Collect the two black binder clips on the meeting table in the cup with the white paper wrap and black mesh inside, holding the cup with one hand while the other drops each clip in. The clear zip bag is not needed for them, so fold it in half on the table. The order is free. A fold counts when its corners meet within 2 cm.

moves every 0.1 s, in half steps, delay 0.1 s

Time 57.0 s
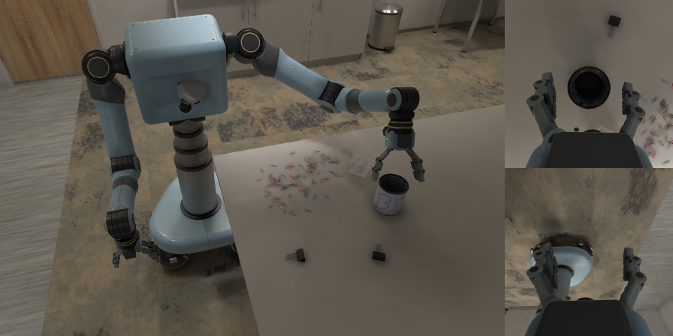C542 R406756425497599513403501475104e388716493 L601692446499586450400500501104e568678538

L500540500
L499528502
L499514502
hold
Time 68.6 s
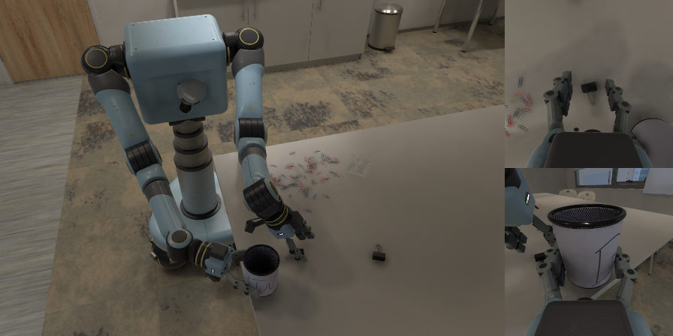C542 R506703378593510465465500406078e416685467 L532709401551586498480510402058e497673480

L501530503
L499524502
L500512500
hold
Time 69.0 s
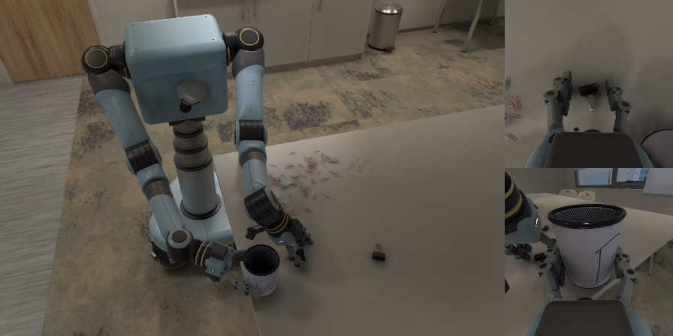C542 R506703378593509465465500406078e416685467 L533715401551586498480509402058e497675481

hold
hold
L499498502500500500468
hold
hold
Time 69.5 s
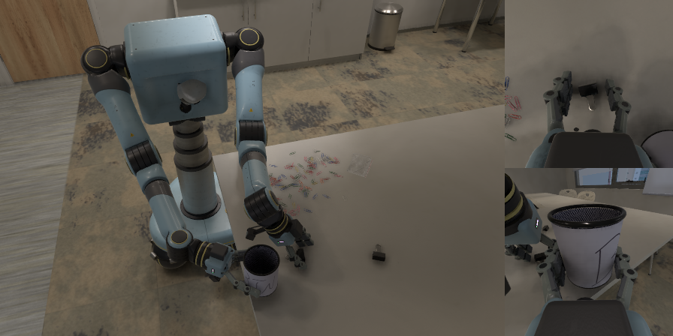C542 R506703378593509465465500406078e416685467 L533715401551586498480509402055e497676481

hold
hold
hold
hold
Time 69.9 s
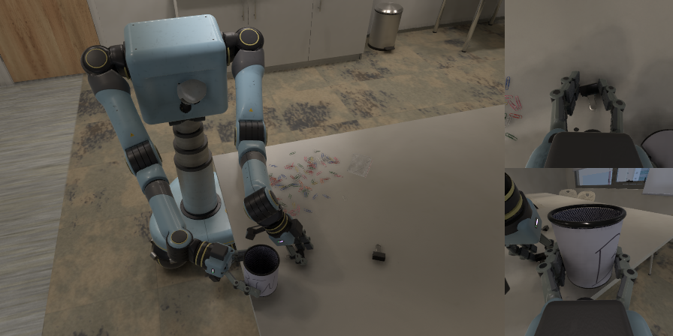C542 R506703378593509465465500406078e416685467 L532715402551586498480510402033e497675481

L500502500499500502492
hold
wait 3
L500484500
L500466500500502500500
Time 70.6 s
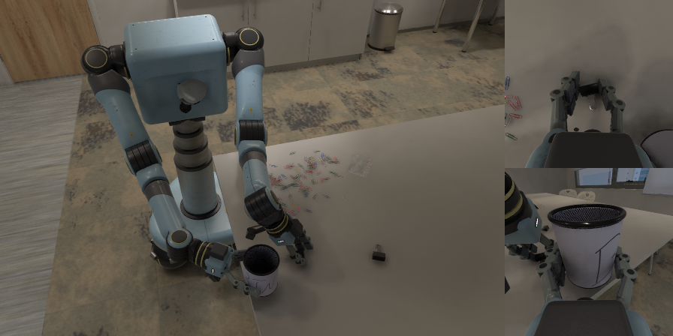C542 R506703378593509465465500406078e416685467 L532715401550586498480509402033e497675481

L498444496500512500500
L492438493500524500500
L490444490500534500500
L488456489500538500500
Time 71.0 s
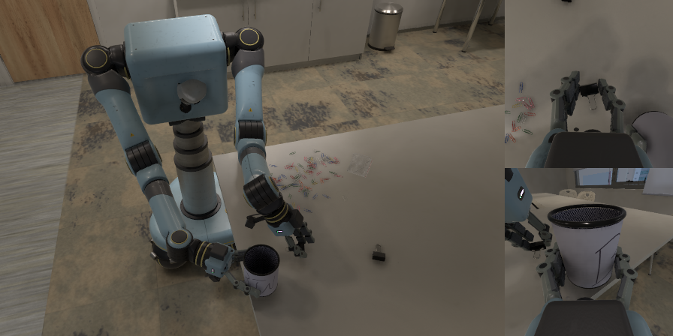C542 R506703378593509466465500406078e416685467 L532704400549587492469509405033e496675481

L489466487500538500500
L489472487500538500500
L488476489500540500500
L488476489500540500500
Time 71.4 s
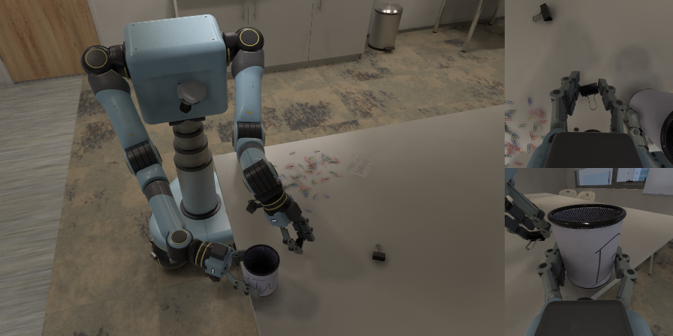C542 R506703378593509466465500406078e416685467 L529698398546587479445509417033e495678483

L488476489498540499500
L488476489500538500500
L486476488500538500500
L486474488500540500500
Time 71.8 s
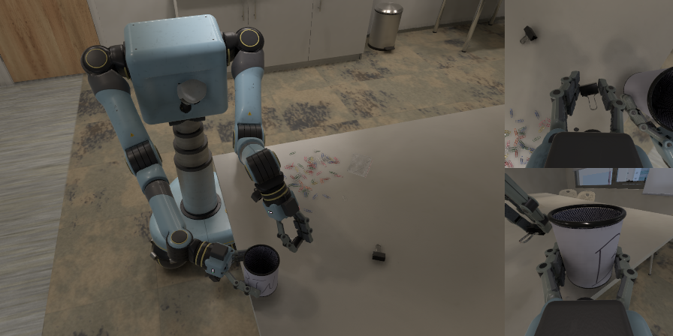C542 R506703378593509466465500406078e416685467 L527693395538586467424509436033e495681484

L487476490500540500500
L489478491499540502500
L488478489499538502500
L488476489500538500500
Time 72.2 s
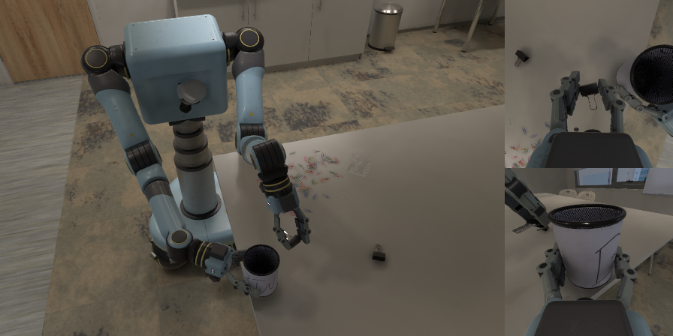C542 R506703378593509466465500406078e416685467 L524688393528586458409509459033e497681484

L485476489500540500500
L485476489499540502500
L485478489499540502500
L484476488500540500500
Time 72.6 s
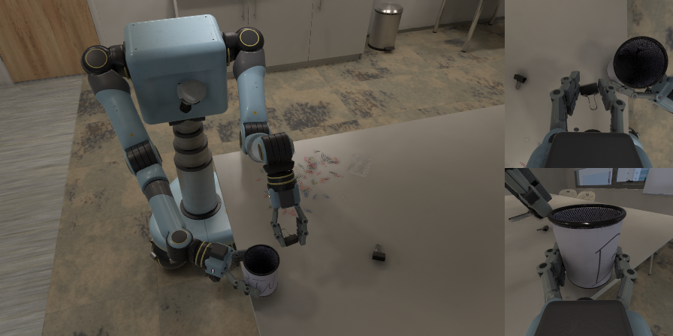C542 R506703378593509465465500406078e416685467 L522684390515586452401509486033e501679483

L484478488500540500500
L483478486500538500500
L479478484499538502500
L474480481499538502500
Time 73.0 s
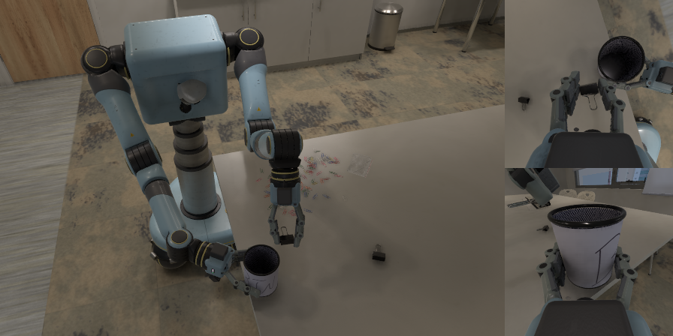C542 R506703378593509465465500406078e416685467 L518680388501586450401509513033e505675482

L470482476499540502500
L462486469500538500500
L450494458498532499500
L442504448498522499500
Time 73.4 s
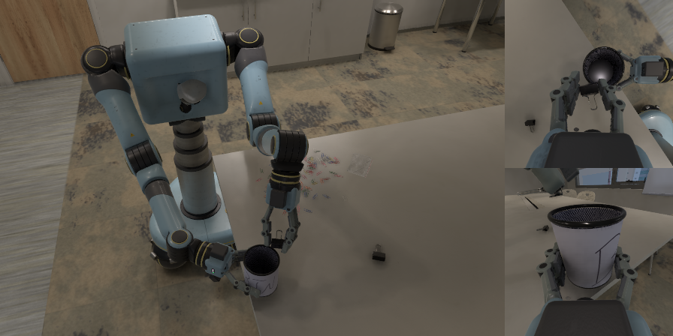C542 R506703378593509465465500406078e416685467 L511677382488587452409509539033e507667479

L450510455
L463508468499504502500
L481504485
hold
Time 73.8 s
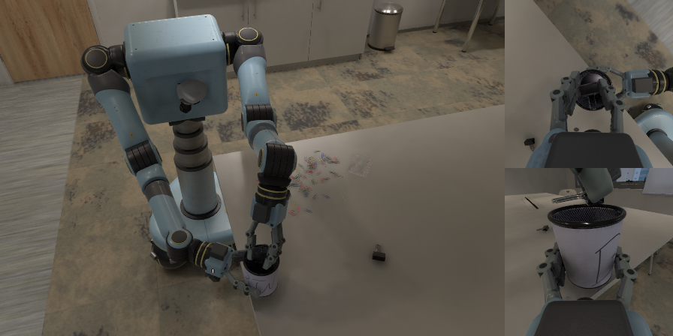C542 R506703378593509465465500406078e416685467 L502679374483586453412509547033e503657475

hold
hold
L499498502501498498515
hold
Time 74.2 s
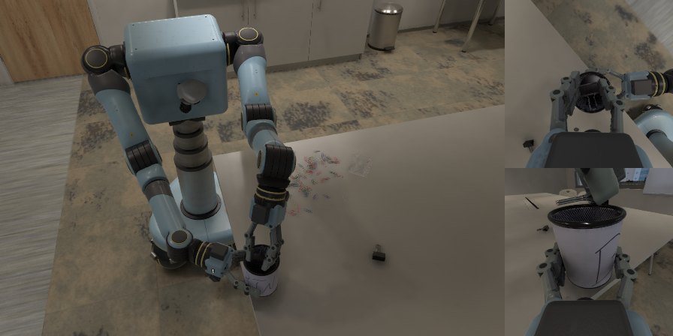C542 R506703378593509466465500406078e416685467 L502679373483586452412509546033e503656475

L499498502500500500500
hold
L518488508500500500510
L552468522
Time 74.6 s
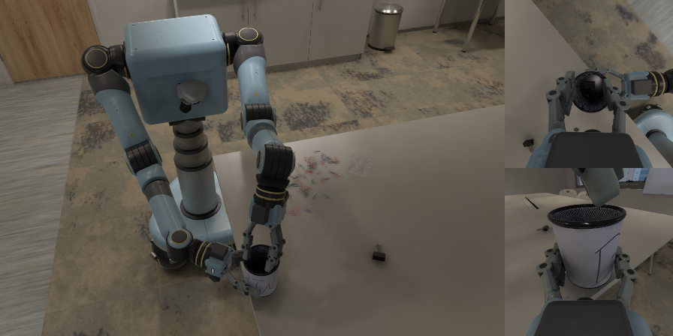C542 R506703378593509465465500406078e416685467 L502679373484586452412509546050e503656475

L584468534498496499500
L600494539500492500500
L602522535500490500500
L601536532500490500500
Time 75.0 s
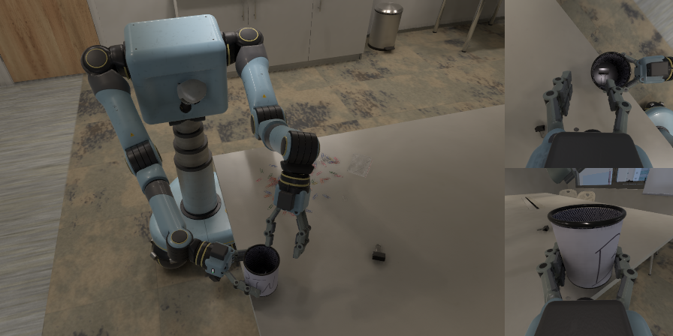C542 R506703378593509466465500406078e416685467 L519675380486586452410509543058e510660477

L600540534500490500500
L600542534500490500500
L600542534500490500500
L599542533500488500500
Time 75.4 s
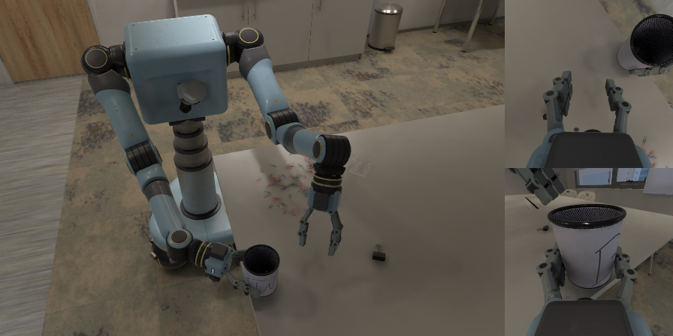C542 R506703378593509466465500406078e416685467 L539684386489586450407509537058e522667482

L599540533501488498500
L599540533501488498500
L599540533500490500500
L599540533500490500500
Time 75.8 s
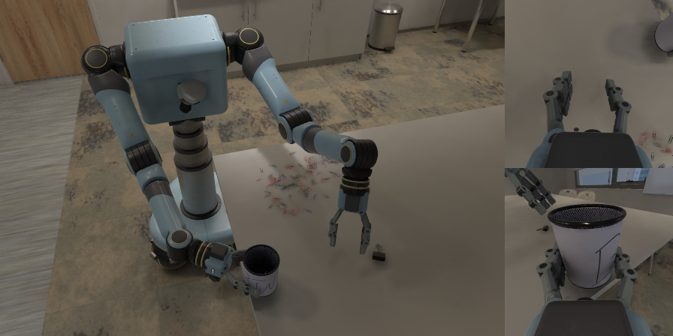C542 R506703378593509465465500406078e416685467 L559692392493586450405509529058e532671489

L599540533498488499500
L599540533499488497500
L579532527501490498500
L540514514
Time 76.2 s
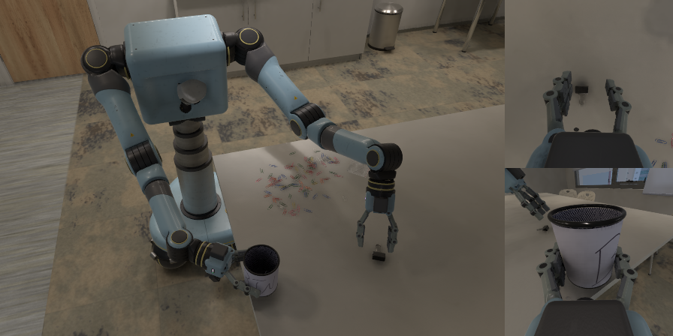C542 R506703378593509465465500406078e416685467 L579701399497586450403510522058e541671494

hold
hold
L499498502
L500504500
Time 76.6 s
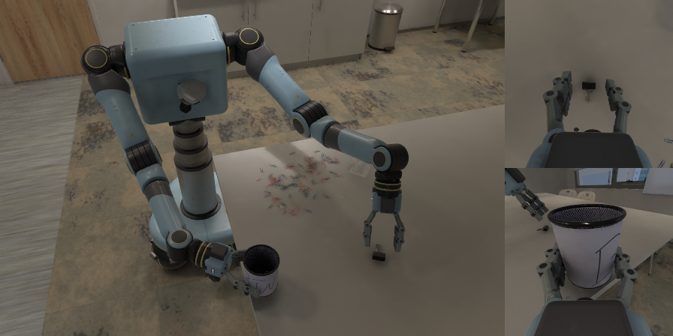C542 R506703378593509465465500406078e416685467 L582702400498586450403510521058e543670495

L503526499
L504548498499502502500
L505554499
L503544499
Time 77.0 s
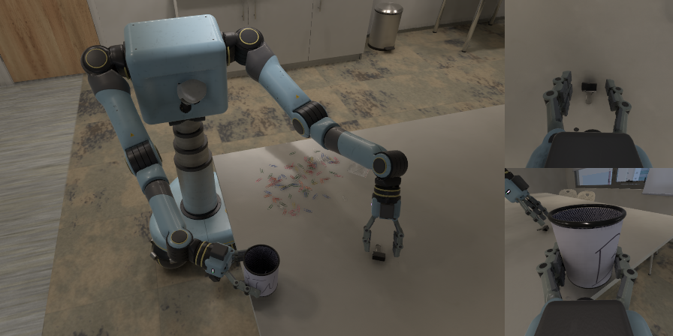C542 R506703378593509465465500406078e416685467 L583709399497586450403509522058e543670495

L500530500
L499522502
L499512502
L499504502
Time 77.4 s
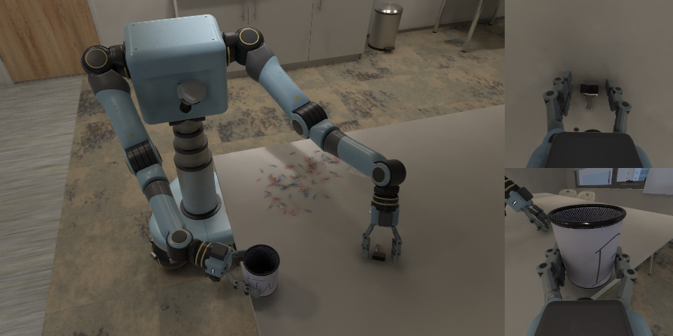C542 R506703378593509465465500406078e416685467 L583715399497586450403509522058e543671495

hold
L500498500500500500468
hold
hold
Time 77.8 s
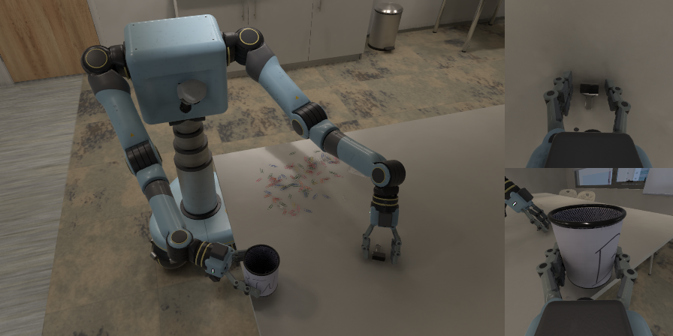C542 R506703378593509465465500406078e416685467 L583715399497586449403509522052e543671496

hold
hold
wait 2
L497502501500500500493
L497502501500500500504
